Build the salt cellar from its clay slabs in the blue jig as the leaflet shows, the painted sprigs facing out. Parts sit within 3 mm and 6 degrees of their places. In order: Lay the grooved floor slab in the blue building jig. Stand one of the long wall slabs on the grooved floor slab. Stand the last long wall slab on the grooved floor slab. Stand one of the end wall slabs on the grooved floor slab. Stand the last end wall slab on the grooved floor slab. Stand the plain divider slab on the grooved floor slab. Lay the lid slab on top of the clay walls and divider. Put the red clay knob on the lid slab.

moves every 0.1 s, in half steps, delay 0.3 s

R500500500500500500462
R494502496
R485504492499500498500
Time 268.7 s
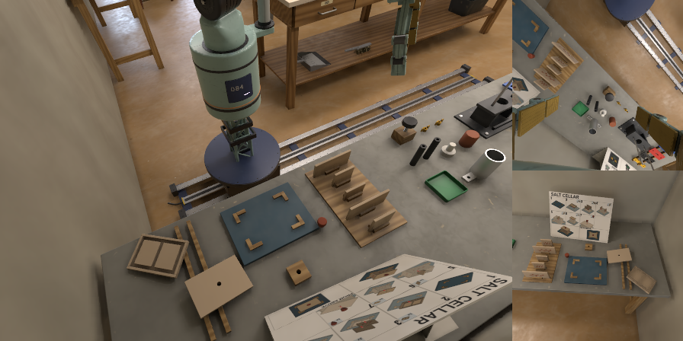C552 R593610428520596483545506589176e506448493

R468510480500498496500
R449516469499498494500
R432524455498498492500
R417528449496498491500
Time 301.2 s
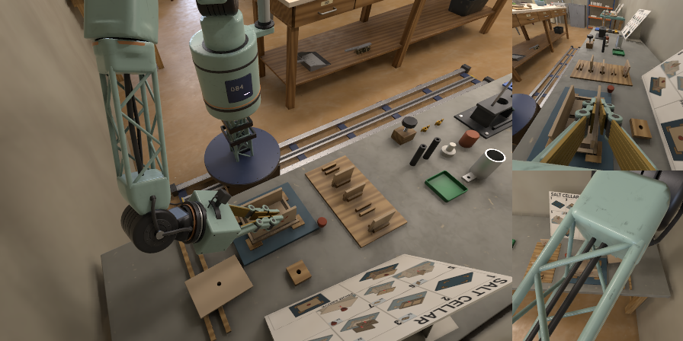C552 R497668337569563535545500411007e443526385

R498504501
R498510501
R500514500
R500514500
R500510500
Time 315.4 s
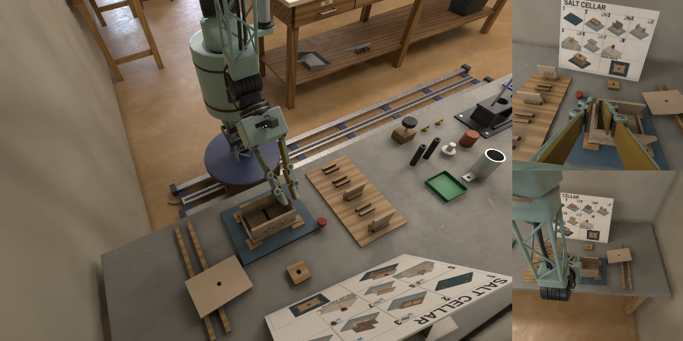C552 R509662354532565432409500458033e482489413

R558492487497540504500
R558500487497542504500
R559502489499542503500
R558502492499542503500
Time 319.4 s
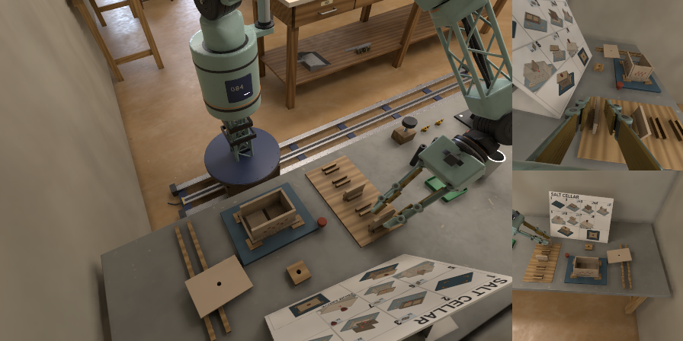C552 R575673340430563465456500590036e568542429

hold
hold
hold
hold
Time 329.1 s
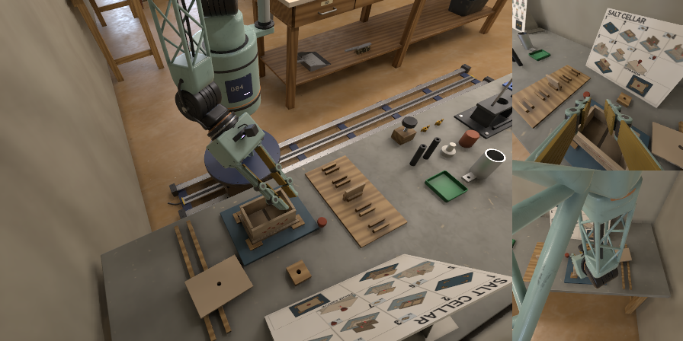C552 R509659350563568462449499414036e457487410

R575508526503458501500
R574508524501458502500
R576506523502458504500
R577506525502458504500
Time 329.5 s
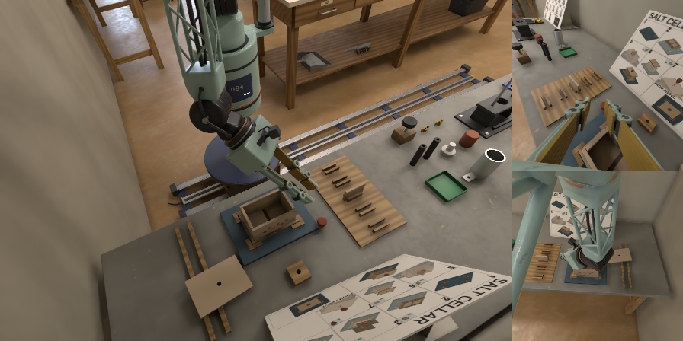C552 R525661355569571482476499403036e465490408

R574508524502460504500
R574508524499460503500
R573506522499462503500
R571510523499462503500
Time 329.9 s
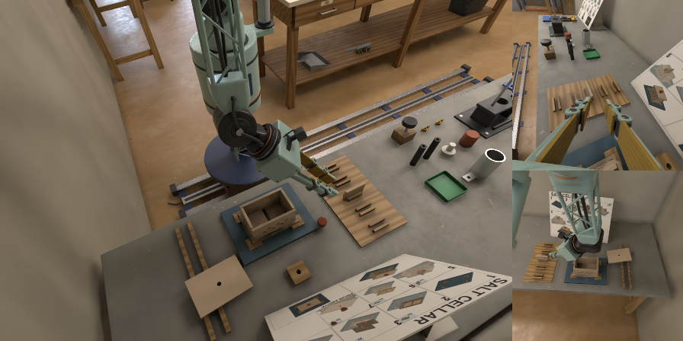C552 R540662360568573504505500400036e476495406

R561514520499468503500
R550514516498474501500
R535516512500482500500
R521516507499490498500
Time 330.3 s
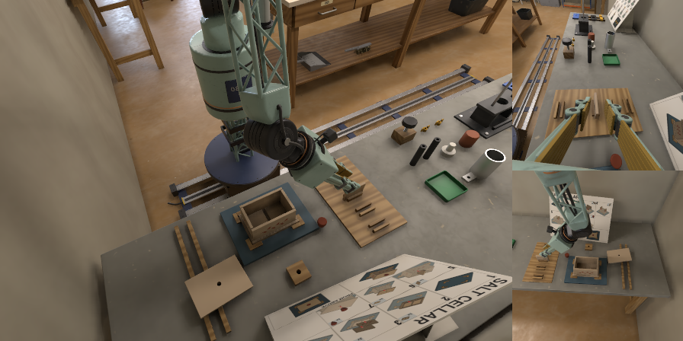C552 R556664365561575523535500406036e488500405

R511512504499496498500
hold
hold
hold
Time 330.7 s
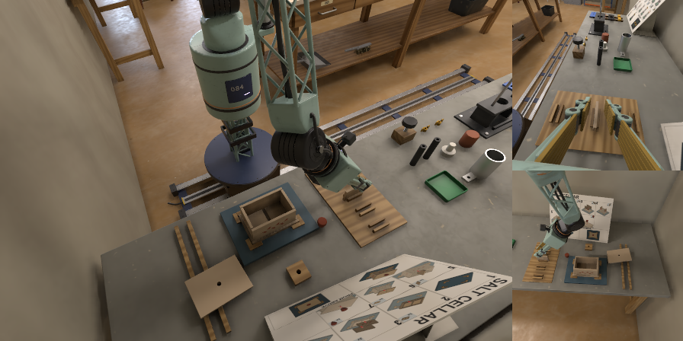C552 R562667367559576529544500410036e493504403

R500510500500500500500
R500522500
R502534499
R500536500
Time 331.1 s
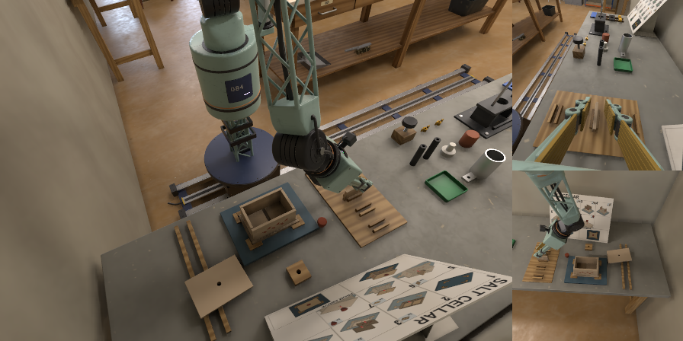C552 R562668367559575529544500410036e493505403

R500530500
R500522500
R500510500
hold
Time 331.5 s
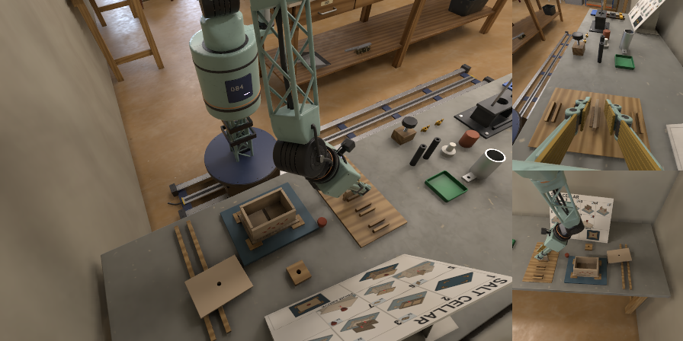C552 R562674367559575529544500410036e494510400

hold
R500500500500500500464
hold
hold
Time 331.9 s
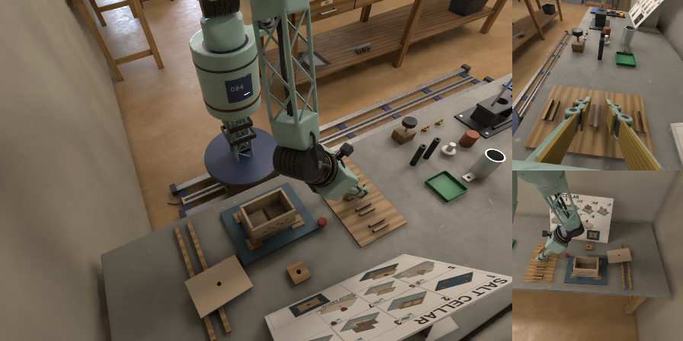C552 R562676367559575529544500410036e494511399

hold
hold
hold
hold
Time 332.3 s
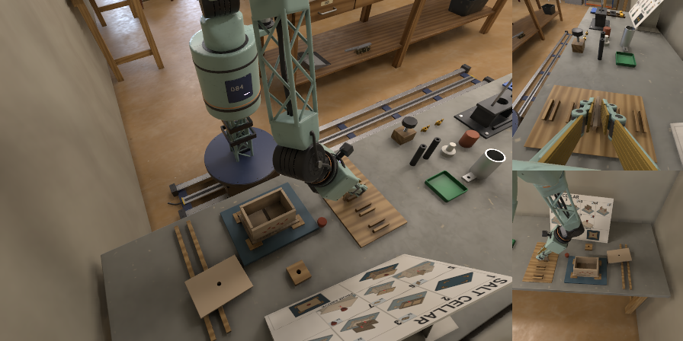C552 R562676367559575529544500410007e494511399

R500498500
R500496500
R500492500
R500488500
R500476500
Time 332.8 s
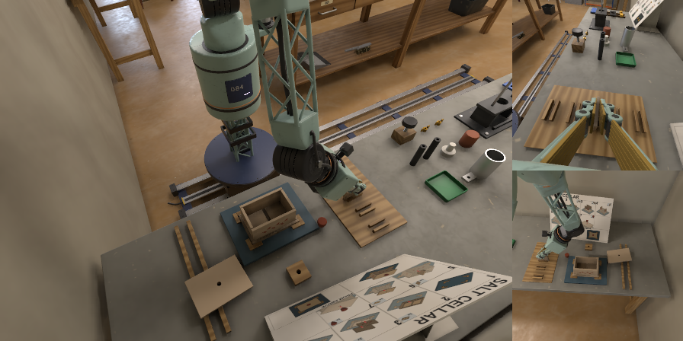C552 R562676367559575529544500410007e494510399

R500464500
R500458500
R500462500
R499474498
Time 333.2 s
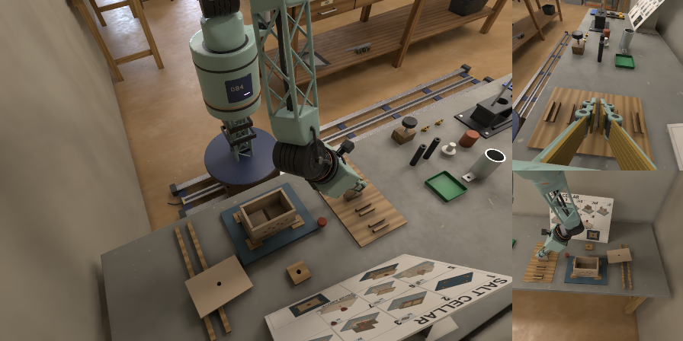C552 R562671367559575529544500410007e494507401

R499484498
hold
hold
hold
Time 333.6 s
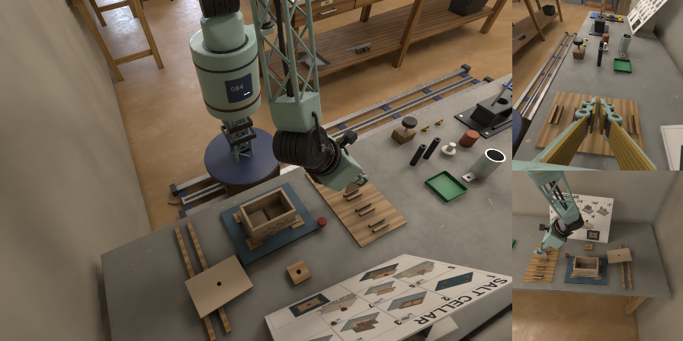C552 R562666367559576529544500410007e493503404

R496492500500504500500
R489482496500508500500
R474478493500516500500
R462480490500524500500
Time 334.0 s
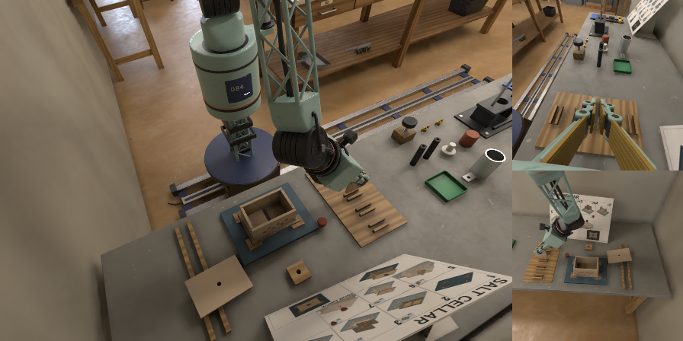C552 R562665367559575529543500410007e492502404

R449484487500532500500
R442484481500538500500
R440488482501540502500
R438490481501540502500
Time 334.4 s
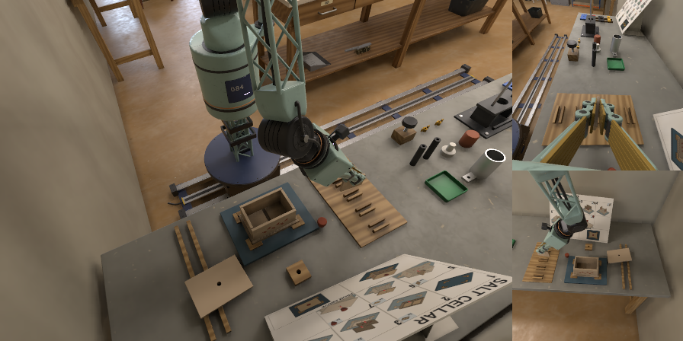C552 R554661365563575518528500404007e486496408

R438490483499538503500
R439490480499538503500
R440490482499540503500
R440492482501540502500
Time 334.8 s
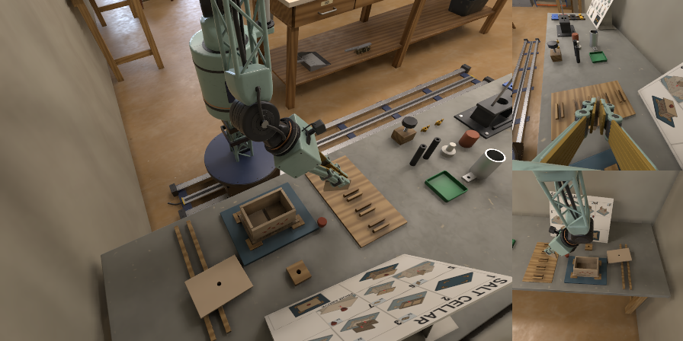C552 R542658361566575499499500400007e476489411

R438490483501540502500
R438492483501540502500
R440490482499540503500
R442490481499540503500
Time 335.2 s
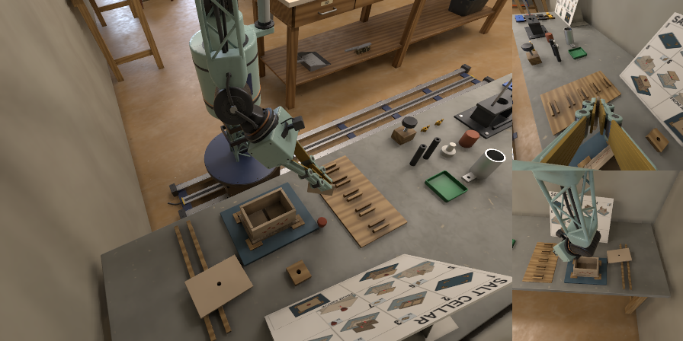C552 R529656357563575481471500404007e469483416

R439492480499542503500
R439492480499542503500
R440492482501542502500
R440490482501540502500
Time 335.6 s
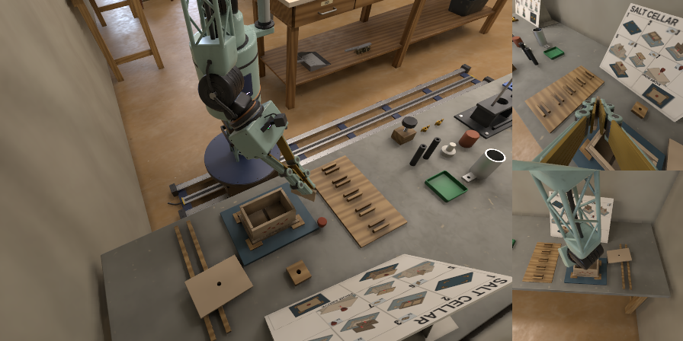C552 R515654353554575461441501419007e466479420

R442492481499540503500
R444494481499540503500
R449498482499536503500
R459504484500530504500
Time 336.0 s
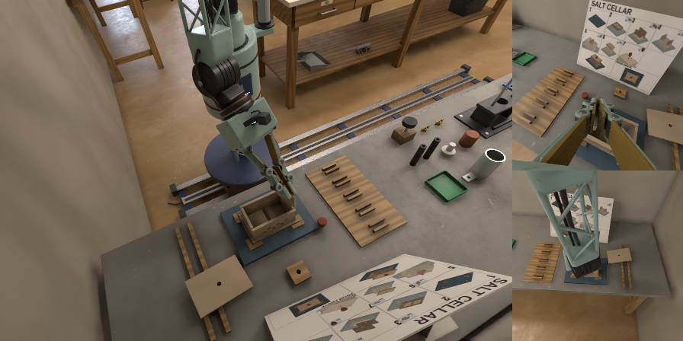C552 R502653349541575449421501439007e464476423

R473512491500522504500
R486518494499514503500
R496514495
R500508496498502501500
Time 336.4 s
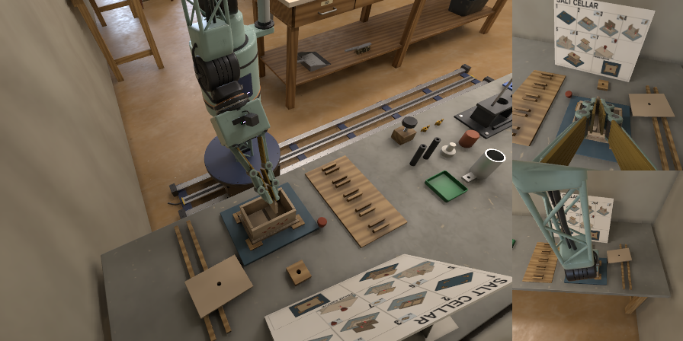C552 R494654347531576443412501453007e465475423

hold
hold
R502506499
R502512499
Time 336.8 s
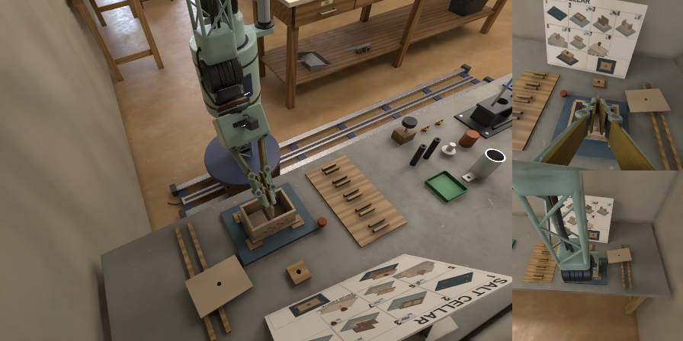C552 R493656346529575441410500456007e466477422

R501518497
R500520500
R500524500
R500532500
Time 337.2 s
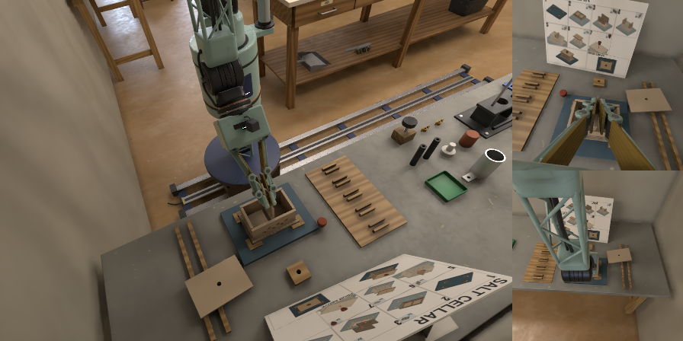C552 R494658346529575441410500456007e467479420

R500538500
R500538500
R500532500
R500526500
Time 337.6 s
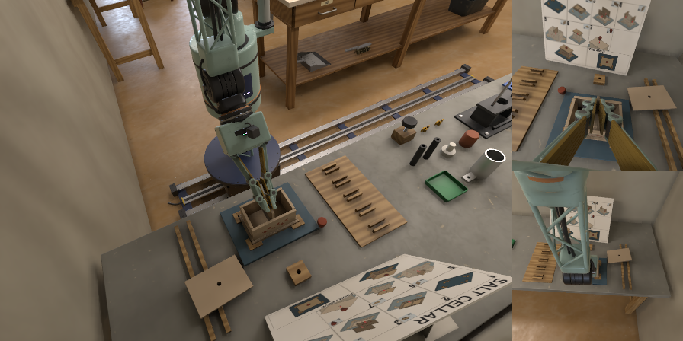C552 R494665346529575441410500456007e467484414

R500520500
R498516501
R500516500
R500514500
